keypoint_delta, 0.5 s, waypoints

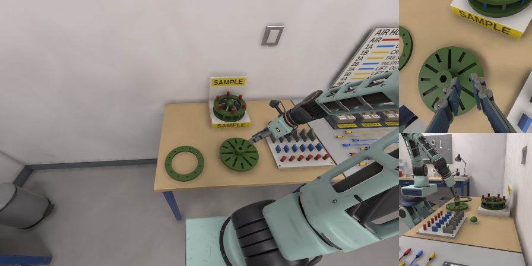R 255 553 438, -39 89 24, 67 10 73, 22. Base. Camera 1463, 0 76 65, 100 0 0

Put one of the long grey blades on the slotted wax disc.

R554490559547522491570523454 B500500500
